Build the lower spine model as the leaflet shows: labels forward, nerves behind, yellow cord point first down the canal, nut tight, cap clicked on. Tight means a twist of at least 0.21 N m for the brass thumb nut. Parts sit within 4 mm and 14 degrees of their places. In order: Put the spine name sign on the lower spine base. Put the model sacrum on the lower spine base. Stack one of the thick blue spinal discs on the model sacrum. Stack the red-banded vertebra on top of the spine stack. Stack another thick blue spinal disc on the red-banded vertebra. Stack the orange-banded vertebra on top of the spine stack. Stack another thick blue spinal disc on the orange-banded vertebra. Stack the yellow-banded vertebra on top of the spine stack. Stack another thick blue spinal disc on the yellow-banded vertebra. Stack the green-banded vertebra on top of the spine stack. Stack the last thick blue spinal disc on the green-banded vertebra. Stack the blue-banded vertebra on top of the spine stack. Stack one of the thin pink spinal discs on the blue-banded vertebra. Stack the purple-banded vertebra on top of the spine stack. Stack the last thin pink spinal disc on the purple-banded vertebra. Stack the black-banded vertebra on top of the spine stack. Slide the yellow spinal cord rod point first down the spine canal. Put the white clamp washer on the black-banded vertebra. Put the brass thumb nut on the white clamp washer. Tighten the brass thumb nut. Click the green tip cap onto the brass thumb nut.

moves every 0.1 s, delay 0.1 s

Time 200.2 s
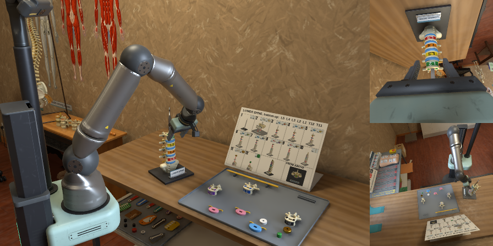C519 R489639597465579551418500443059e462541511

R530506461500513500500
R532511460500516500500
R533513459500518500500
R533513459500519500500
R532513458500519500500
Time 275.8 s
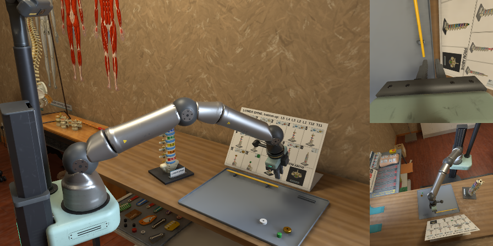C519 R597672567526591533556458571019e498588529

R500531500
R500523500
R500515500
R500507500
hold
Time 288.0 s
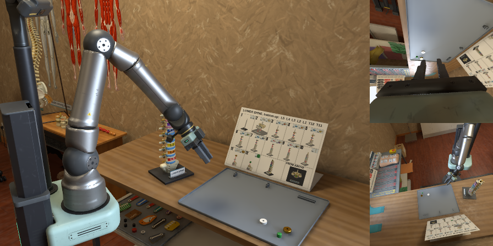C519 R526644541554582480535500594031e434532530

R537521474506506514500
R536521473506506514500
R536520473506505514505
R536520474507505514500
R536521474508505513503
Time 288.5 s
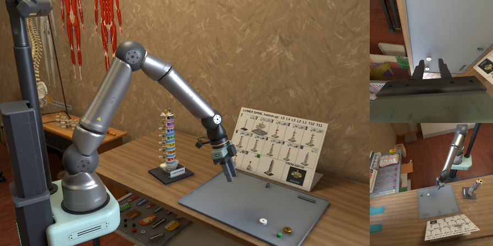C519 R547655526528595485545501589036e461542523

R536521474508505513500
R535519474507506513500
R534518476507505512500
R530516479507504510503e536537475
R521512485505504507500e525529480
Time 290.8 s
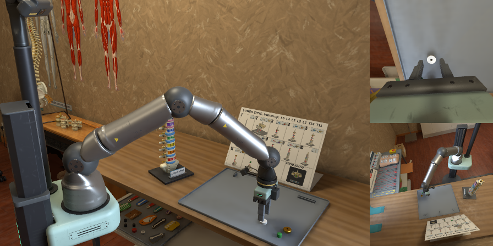C519 R569685511500600500556500583042e495575507

R500507500
hold
hold
hold
R500500500500499500477
hold
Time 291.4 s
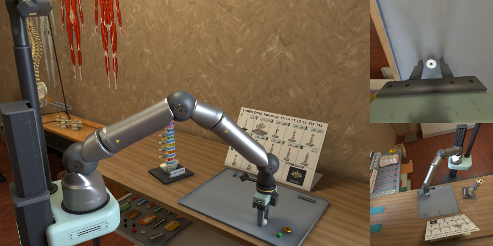C519 R569688511500600500556500583042e496576507

hold
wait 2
R500499500500500500492
hold
R500500500
hold
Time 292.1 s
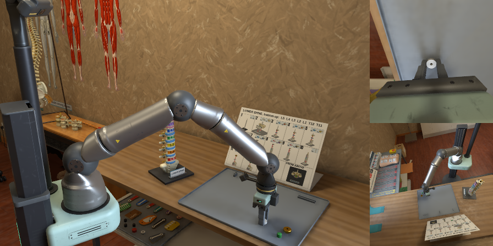C519 R569688511500600500555500584024e496576507

hold
R500494500
R500486500
R498475501
R496467504500498500500
R491463510500493500500
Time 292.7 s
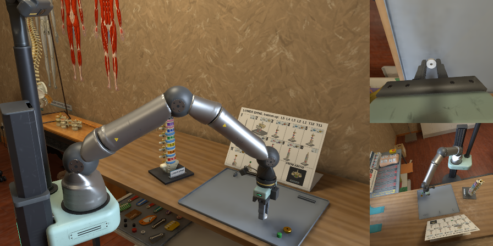C519 R568677511501600500554500584024e492570508

R486465516500488501500
R481470521500485501500
R478475525500483500500
R477477526500482500500
R477477525500482501500
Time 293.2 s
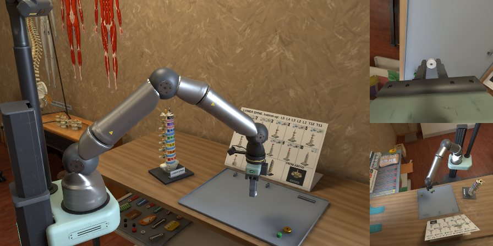C519 R559662522501600500531500595024e483558510

R477477525500482501500
R477477525500482500500
R477477525500483500500
R477477526500483501500
R477477525500482501500
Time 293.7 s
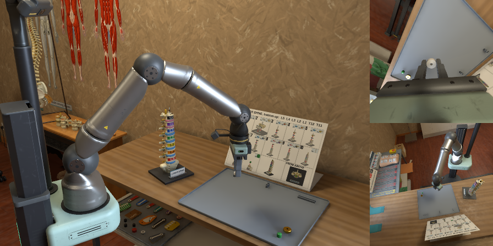C519 R546650536500600500497500600024e471548513

R477477525500482500500
R477477525500482500500
R477478525500482500500
R477478525500482501500
R477477525500483501500
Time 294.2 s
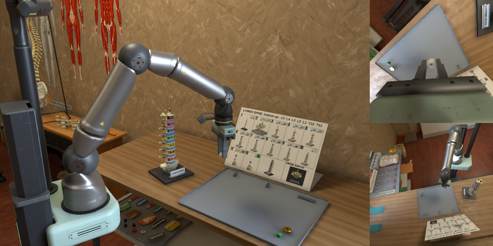C519 R533637549500600500463500593024e460540515

R478477526500483500500
R477477526500482500500
R477477525500482501500
R477477525500482501500
R477477525500482500500e487495500
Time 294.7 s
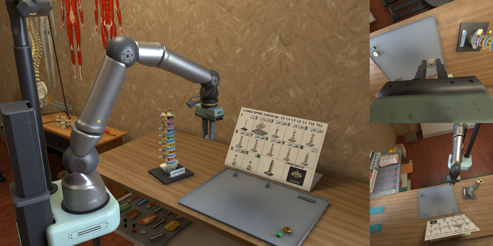C519 R521624564500600500434500575024e450535517

R477478525500483500500
R478477525500483500500
R477477526500482500500
R477478525500482500500
R477478525501482501500
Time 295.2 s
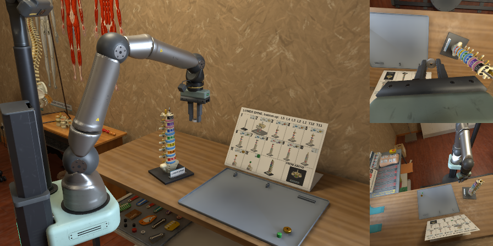C519 R508611578500600500412501548024e443533518

R477477526500482501500
R476477527500483500500
R472479530500484500500
R469481533500485500500
R470487534500489500500
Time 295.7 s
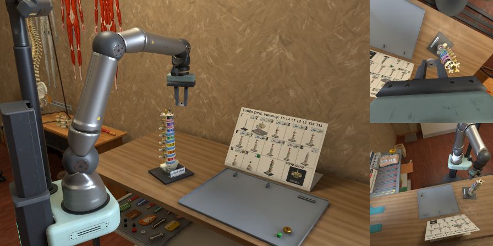C519 R494599593500600500401500517024e440532521

R472492531500493500500
R479496523
R487499514
R495501506
hold
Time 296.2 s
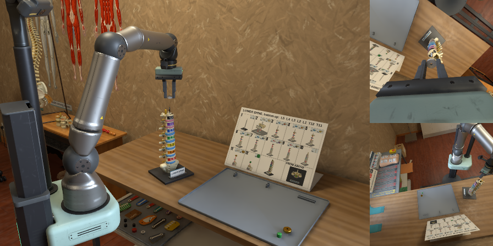C519 R482596606500600500400500508024e440533526

hold
hold
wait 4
R500505500
R500511500500499501500
R500517500
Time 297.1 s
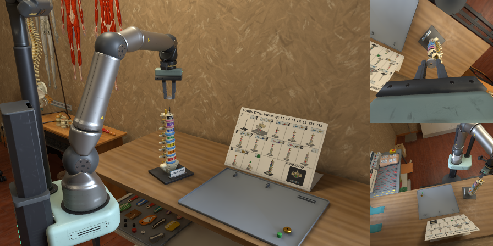C519 R482598606500600500400500508024e440533526

R500519501
R500517500
R500513500
R500509500
R500506501
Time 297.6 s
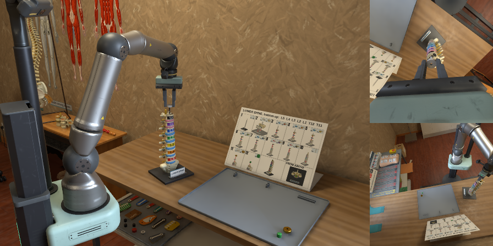C519 R482606606499600500400499507024e442533527

R500503500
R500501500
hold
hold
R500504500
R500509500
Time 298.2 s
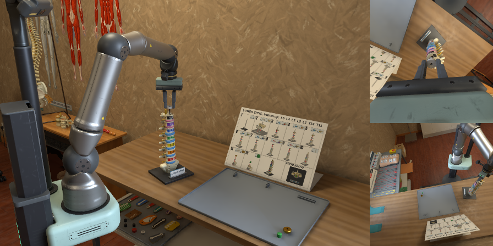C519 R482607606499600500400499507024e442533527

R500512500
R500513500
R500512500
R500510500
hold
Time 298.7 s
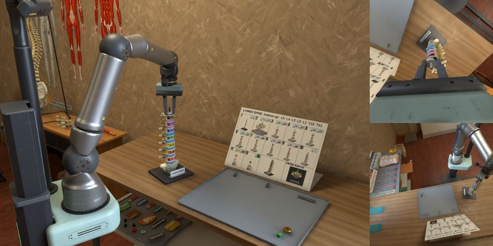C519 R482614606499600500400499507024e443534528

hold
hold
R500500500500500500510
hold
hold
hold
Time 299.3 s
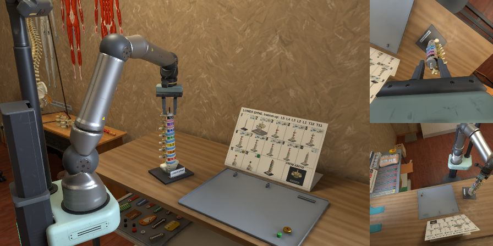C519 R482615606499600500400499507034e443534528

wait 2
R500493500
R500485500
R500475499
R503470497500501500500
R509480490500502500500
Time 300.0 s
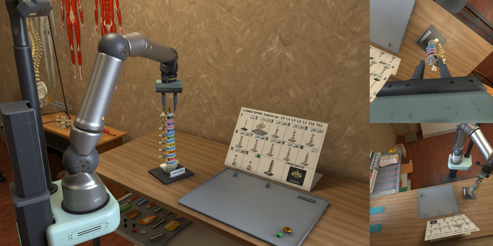C519 R482608606500600500400500507034e442533527

R517495482500503500500
R526508474500504500500e503499488
R532517468500505500503
R534522464500505500500
R534522464500506500500
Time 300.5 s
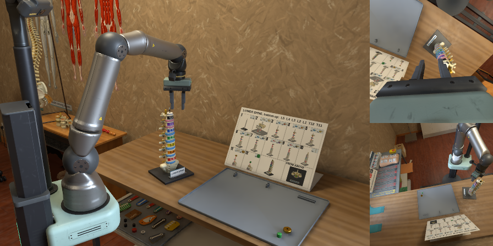C519 R493607595499600500401499514034e442533522

R534521464500506500500
R534521464500506500500
R534521464500506500500
R535522464500505499500
R535522465500505499500
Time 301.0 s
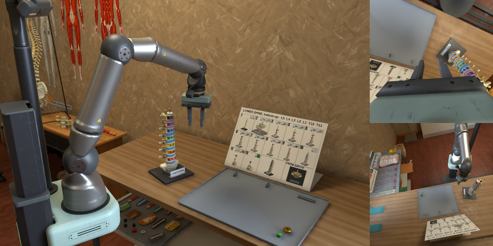C519 R514620573499600501403499526037e449535516

R534521464499506500500
R534521464499506500500
R534521465500505500503
R534521464500505499500e524513487
R535522464500506499500
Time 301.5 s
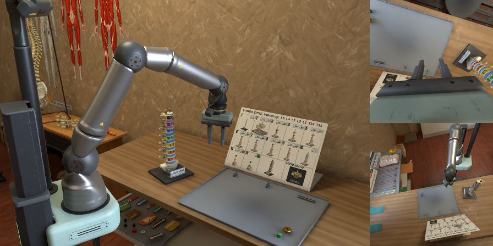C519 R531631555499600500406499535040e459539513

R534521464500506500500
R534521464500506500500
R534521465500505499500
R535522464500505499500
R534522465500506500500
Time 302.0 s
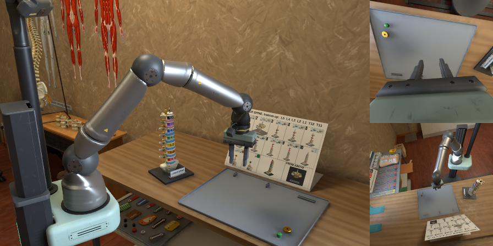C519 R550643535499600500410499545040e472548506

R534522464500506500500
R534521464500505499500
R535521464500506499503
R534521464500506500500
R534522465500505500500
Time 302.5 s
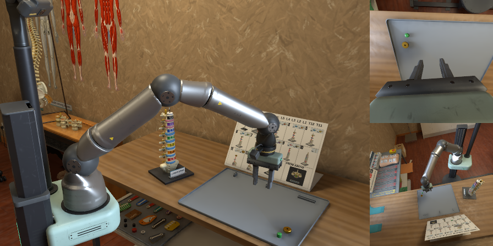C519 R569655515499600501416499554043e487563499

R532520467499505499500
R529518470499505499500
R521513478500504499500
R513509487
R506503494
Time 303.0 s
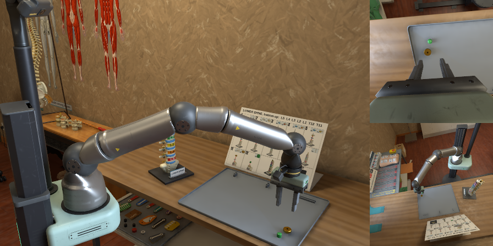C519 R586665497500600501421499562043e499585495

hold
hold
hold
hold
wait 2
R500506500
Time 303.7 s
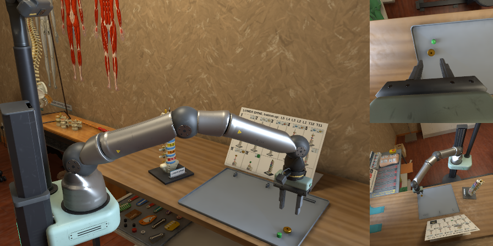C519 R587666496500600500421500562043e499585495

R500513500500501500500
R500523500
R500529500
R500532500
R500530500
